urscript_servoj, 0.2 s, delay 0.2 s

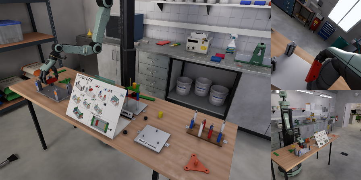R joints -27 14 92 8 -70 -13, 583 307 117, 0 0 -100, 77 64 0, 78, tips 20 8 149, 31 105 150, 8 105 150, -14 51 68. Torso joints 822. Base. Camera 260 1666 734, -24 -84 -49, -96 26 2
servoj([-0.4694, 0.2394, 1.6064, 0.1437, -1.2164, -0.2300])
rq_move(82)
set_thumb([0.020, 0.008, 0.149])
set_index([0.031, 0.105, 0.150])
set_middle([0.008, 0.105, 0.150])
set_ring([-0.014, 0.051, 0.068])
set_torso([0.822])
set_base([0.000, 0.000, 0.0000])

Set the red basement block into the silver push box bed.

servoj([-0.3973, 0.2683, 1.4121, 0.2191, -1.0695, -0.3678])
rq_move(115)
set_thumb([0.020, 0.028, 0.148])
set_index([0.030, 0.096, 0.150])
set_middle([0.007, 0.094, 0.149])
set_base([0.000, 0.000, -0.0001])
